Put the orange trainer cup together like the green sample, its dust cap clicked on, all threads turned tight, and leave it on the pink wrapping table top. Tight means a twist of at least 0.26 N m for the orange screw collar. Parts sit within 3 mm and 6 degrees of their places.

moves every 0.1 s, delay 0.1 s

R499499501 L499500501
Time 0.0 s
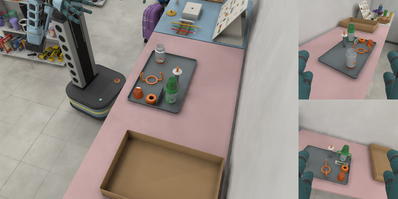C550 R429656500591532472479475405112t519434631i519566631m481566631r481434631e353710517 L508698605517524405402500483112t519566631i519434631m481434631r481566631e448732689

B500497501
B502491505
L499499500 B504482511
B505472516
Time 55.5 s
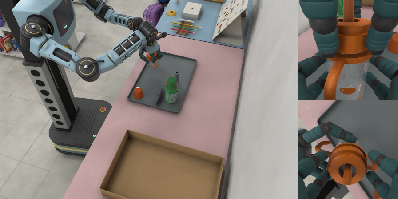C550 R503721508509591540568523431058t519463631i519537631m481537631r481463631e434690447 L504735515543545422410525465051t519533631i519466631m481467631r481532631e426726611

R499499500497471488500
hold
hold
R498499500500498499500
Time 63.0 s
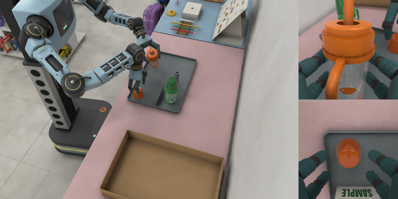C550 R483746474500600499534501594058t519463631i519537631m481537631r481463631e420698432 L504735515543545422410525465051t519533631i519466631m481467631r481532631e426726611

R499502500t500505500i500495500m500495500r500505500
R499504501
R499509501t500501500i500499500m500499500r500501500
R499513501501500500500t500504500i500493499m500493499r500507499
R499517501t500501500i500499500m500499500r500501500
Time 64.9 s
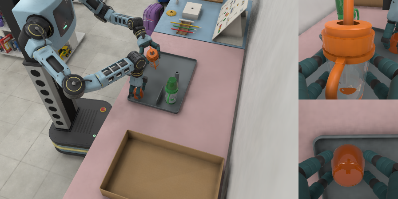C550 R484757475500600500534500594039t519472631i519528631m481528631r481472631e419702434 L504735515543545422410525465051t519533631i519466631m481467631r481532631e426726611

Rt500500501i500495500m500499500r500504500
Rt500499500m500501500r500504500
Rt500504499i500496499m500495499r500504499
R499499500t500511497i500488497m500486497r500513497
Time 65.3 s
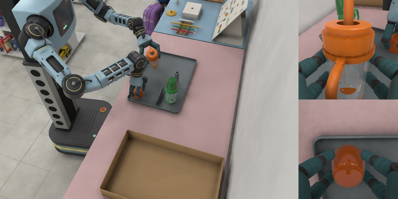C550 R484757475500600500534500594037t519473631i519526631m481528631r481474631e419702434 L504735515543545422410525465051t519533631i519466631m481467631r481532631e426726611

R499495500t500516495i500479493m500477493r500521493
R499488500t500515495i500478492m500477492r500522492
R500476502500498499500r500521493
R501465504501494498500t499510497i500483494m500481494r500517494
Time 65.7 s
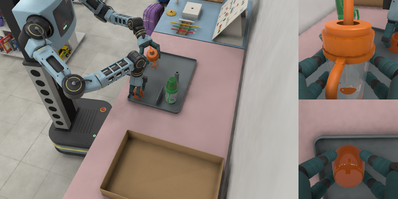C550 R484754475500600500534500594030t519477630i519523630m481525630r481476630e419701433 L504735515543545422410525465051t519533631i519466631m481467631r481532631e426726611

R505454510503487496500t499507498i500486496m500485496r500513496
R508448515505479494500t499508498i500485496m500484496r500515496
R513444522507469492500t500510498i500483495m500482495r500517495
R516443526508461490500t500512497i500481494m500479494r500519494
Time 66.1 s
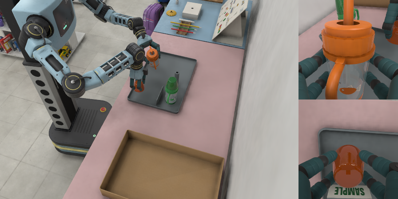C550 R486741478504600504520495598031t519477630i519523630m481525630r481476630e421696432 L504735515543545422410525465051t519533631i519466631m481467631r481532631e426726611

R518444530509456488500i500480493m500479493r500521493
R520444531510454487500t499513496
R520444532511453487500
R520444532511453487500
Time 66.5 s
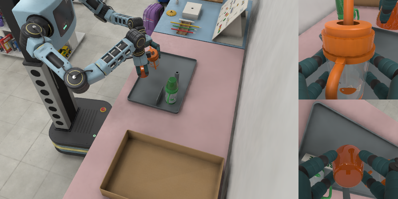C550 R493722489512597520465485593030t519477630i519523630m481525631r481476630e427690435 L504735515543545422410525465051t519533631i519466631m481467631r481532631e426726611

R519450531510456487500
R518458529509460488500
R515475527508468490500
R511491524506477492500
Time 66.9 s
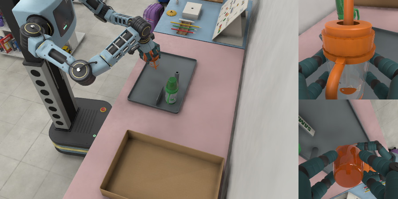C550 R499708498511593535427483566030t519477630i519523630m481525631r481476630e433685441 L504735515543545422410525465051t519533631i519466631m481467631r481532631e426726611

R508507520504486495500
R504516515
R502518511t500507498i500487496m500486496r500514496
R500514507
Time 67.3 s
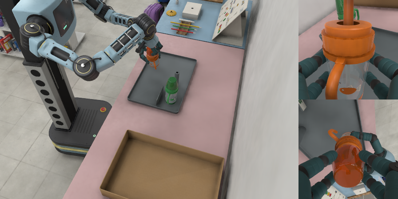C550 R501710504510591540419484556030t519477630i519523630m481525631r481476631e434686444 L504735515543545422410525465051t519533631i519466631m481467631r481532631e426726611

R500509504
hold
hold
hold
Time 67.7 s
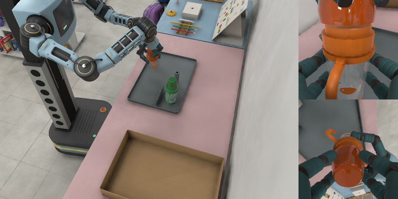C550 R502713505510591540418484556031t519476630i519523631m481525631r481475631e434687445 L504735515543545422410525465051t519533631i519466631m481467631r481532631e426726611

hold
R499500497505499502500
R500500495509497504500
R501502495510497505500
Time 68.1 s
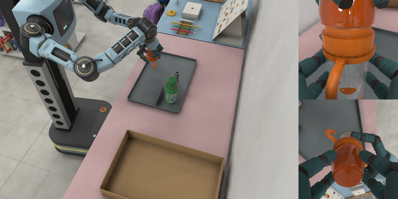C550 R502713504507589545418479553032t519476630i519524631m481525631r481475631e434688445 L504735515543545422410525465051t519533631i519466631m481467631r481532631e426726611

R500503498508498504500
R499502502505499502500
R497501504
R497500505498501498500
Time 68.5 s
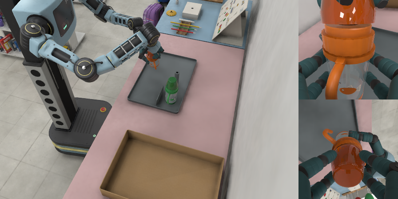C550 R502714504504586550418474551032t519476630i519524631m481525631r481475631e434689445 L504735515543545422410525465051t519533631i519466631m481467631r481532631e426726611

R497500505494502497500
R498501505491502496500
R498502505490502496500
R498503504492502497500
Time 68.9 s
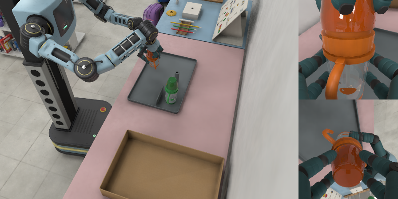C550 R502715506509590542418482555032t519476630i519524631m481525631r481475631e434688445 L504735515543545422410525465051t519533631i519466631m481467631r481533631e426726611

R499503502
hold
hold
Rt499509498i501485495m501483495r501517495
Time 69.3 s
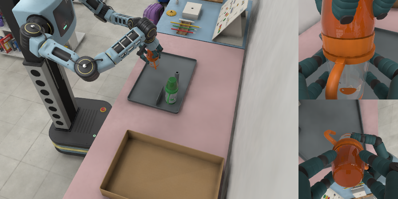C550 R502716506510591539419485556031t519476630i519523631m481525631r481475631e434688445 L504735515543545422410525465051t519533631i519466631m481467631r481533631e426726611

Rt499510498i501483495m501481494r501519494
Rt499512497i501481493m501479493r501521492
Rt499513497i501480493m501478492r501522492
R499501501i501480493m501478492r501522492
R499503502i501479493m501478492r501522492
R499506503
R500509504
R500510505
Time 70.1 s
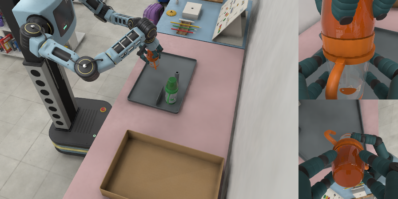C550 R502716506510591539419485556031t519476630i519523631m481525630r481475631e434688446 L504735515543546422410525465051t518533631i519466631m481467631r481532631e426726611

R499509505
R499507504
R498503502
R498498500i501480492m501478492r501522492
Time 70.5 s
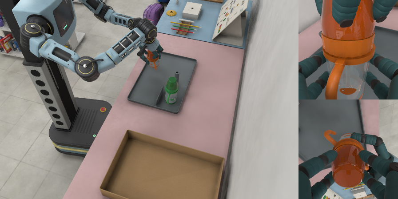C550 R502717507510592539419485556031t519476630i519523631m481525630r481476631e434688446 L504736516543546422410525465051t518533631i519466631m481467631r481532631e426726611

R498495498i501480492m501478492r501522492
R498493497i501480493m501478493r501522492
R498494498i501480493m501478493r501522492
Ri501480493m501478493r501522492
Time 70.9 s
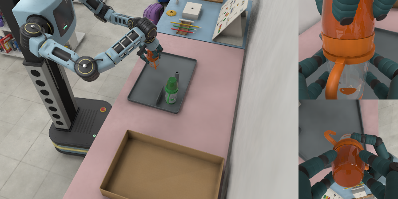C550 R502715506510592539419485556031t519476631i519523630m481525630r481476631e434687445 L504734515543545422410525465051t519533631i519466631m481467631r481532631e426726611

Rt499507498i501487496m501485495r501515495
Ri501487496m501485495r501515495
Rt499509498i501484495m501482495r501517494
Rt499511497i501482494m501480494r501520493
Rt499509498i501485496m501484496r501516495
Rt500503500i500495499m500495499r500505499
R498497499t500499500i500501500m500501500r500499500
Rt500497500i500503500m500503500r500497500
Rt500495500i500505500m500505500r500495500
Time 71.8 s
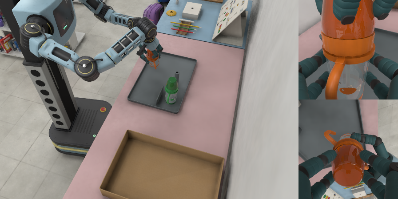C550 R502715506510592539419485556035t519474631i519526631m481527631r481473631e434687445 L504735515543545422410525465051t519533631i519466631m481467631r481533631e426726611

Rt499488500i500513500m500512500r500488500
R499499500i500511500m500509500r500491500
R499495498i500507500m500506500
R498490496t500498500
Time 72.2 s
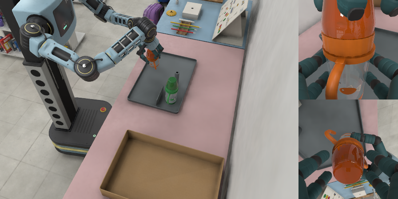C550 R502714506510591539419485556057t519463631i519536631m481537631r481464631e434687445 L504735515543545422410525465051t519533631i519466631m481467631r481533631e426726611

R497482490499500499500i500501500
R498475484498501498500 L499499501
R501471476497502496500 L501500504499498500500
R505471468495504493500 L503501510498496499500
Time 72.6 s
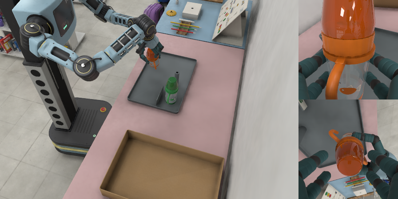C550 R502708501512592538419487557058t519463631i519537631m481537631r481463631e434684443 L504735515543545422410525465051t519533631i519466631m481467631r481533631e426726611

R510477458492506489500 L508502519496493499500
R515482452489507485500 L513504528494490499500
R519488448487508483500 L519506538492486499500
R521490445486509482500 L522507545491483498500
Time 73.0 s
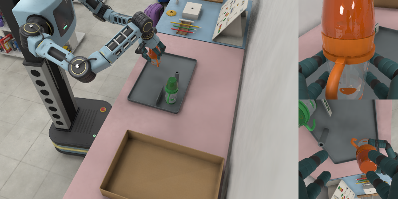C550 R506702487527592527422504563058t519463631i519537631m481537631r481463631e430680436 L508736523551540424414524455051t519533631i519466631m481467631r481533631e423726614

R522492444485510481500 L524508550491481498500e478506510
R521492444485510481500 L525508551491481498500e478506506
R522493444485510480500 L525508551490481498500
R521493445486510481500 L525509551490480498500
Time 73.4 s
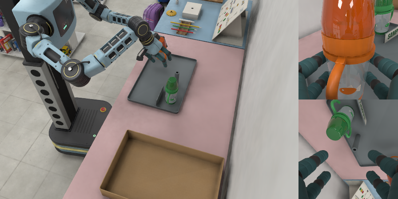C550 R515699466550586507435533568058t519463631i519537631m481537631r481463631e425679429 L517738541568531433427519434051t519533631i519466631m481467631r481532631e416728618

R520494448486509482500 L525509551490480498500
R518494454488508484500 L526509552490480498500
R514495465490506487500 L526508552490480498500
R509497475493504490500 L526508552490480498500
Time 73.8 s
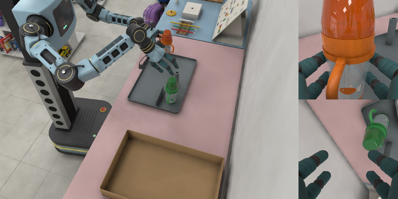C550 R521697453562578493446549568058t519463631i519537631m481537631r481463631e421679425 L525741555580524444441513420051t519533631i519466631m481467631r481532631e411729618

R505498486 L525509551490480498500
L524510549490481498500
R500499497499501499500 L521512543492483498500
L518514536493485499500
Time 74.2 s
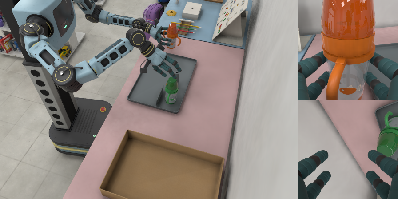C550 R523697449566574489450554567058t519463631i519537631m481537631r481463631e420679424 L533744571590517459458504409051t519533631i519466631m481467631r481532631e410730616

L513516526495489499500
L508516516
L504514508499496500500
L501511504
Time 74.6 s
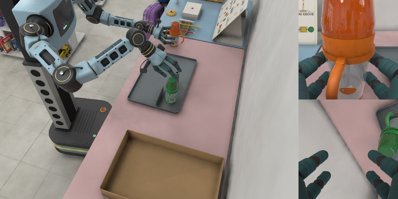C550 R523697449566574489450554567058t519463631i519537631m481537631r481463631e420679424 L537749578593515467467501406051t519533631i519466631m481467631r481532631e412730615

hold
L499504500
hold
hold
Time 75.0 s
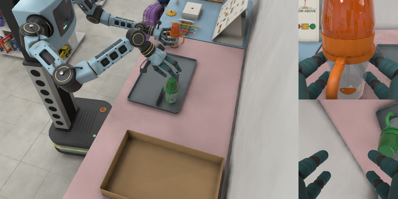C550 R523697449566574489450554567058t519463631i519537631m481537631r481463631e420679424 L537751578594515468468501405051t519533631i519466631m481467631r481532631e412730615

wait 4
R500500501
hold
hold
hold
L498501500t500478495i500537486m500536486r500465487
Lt500493499i500513497m500513497r500487497
Lt500501500i500499500m500499500r500501500
Lt500503500i500497500m500497500r500503500
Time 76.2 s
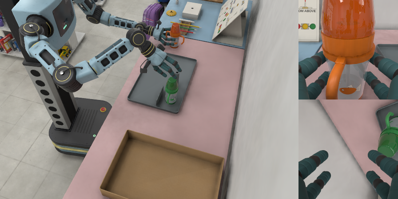C550 R523697449566574489450554567058t519463631i519537631m481537631r481463631e420679425 L537751578594515468468501405055t519534631i519463631m481464631r481534631e412730615

Lt500505500i500496500m500496500r500505500
Lt500513500i500489500m500488500r500513500
Lt500511500i500489500
R498499500 L498499501t500507500i500494500m500493500r500508500
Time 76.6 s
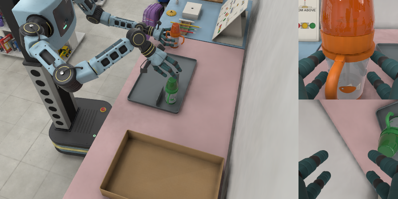C550 R523697449566574489450554567058t519463631i519537631m481537631r481463631e420679425 L537751578594515468468501405074t519545631i519455631m481456631r481544631e412730615

L495498502t500501500m500498500r500502500
L491498503
L483498506
L475497508
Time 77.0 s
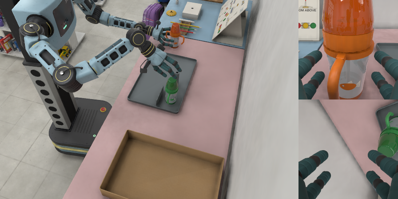C550 R523697449566574489450554567058t519463631i519537631m481537631r481463631e420679424 L534751579594515468468501405077t519546631i519453631m481454631r481546631e410731615

L466496511
L460492513
L457485515
L457479515
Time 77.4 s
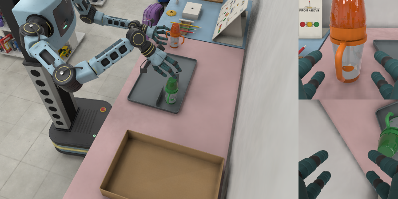C550 R523697449566574489450554567058t519463631i519537631m481537631r481463631e420679424 L522748583594515468468501405077t519546631i519453631m481454631r481546631e398732618

L459474514
L464473512
L471476509
L480482506
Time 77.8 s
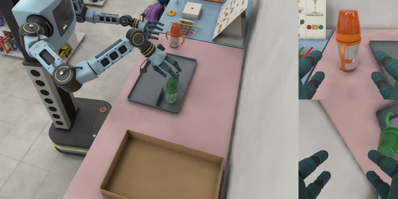C550 R523697449566574489450554567058t519463631i519537631m481537631r481463631e420679425 L511741587593516468468501405077t519546631i519453631m481454631r481546631e385731620

L488489504
L494494502
hold
hold
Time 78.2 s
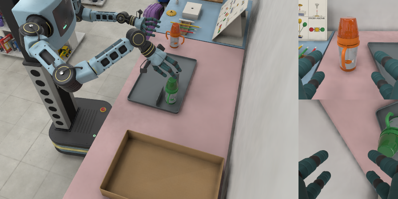C550 R523697449566574489450554567058t519463631i519537631m481537631r481463631e420679425 L509738588594515468468501405077t519546631i519453631m481454631r481546631e382730620

hold
hold
hold
L499500500
hold
L499500499
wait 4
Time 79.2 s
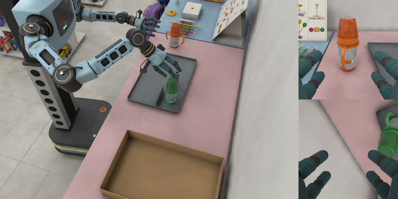C550 R523697449566574489450554567058t519463631i519537631m481537631r481463631e420679425 L509739587594515468468501405077t519546631i519453631m481454631r481546631e382730620

hold
hold
hold
hold
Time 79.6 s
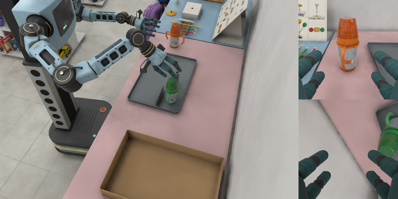C550 R523697449566574489450554567058t519463631i519537631m481537631r481463631e420679425 L509739587594515468468501405077t519546631i519453631m481454631r481546631e382730620

hold
hold
hold
hold
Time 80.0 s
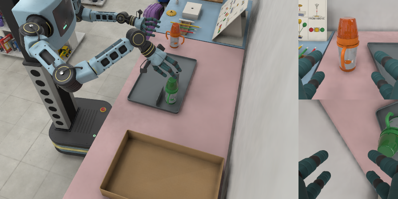C550 R523697449566574489450554567058t519463631i519537631m481537631r481463631e420679425 L509739587594515468468501405077t519546631i519453631m481454631r481546631e382730620

done
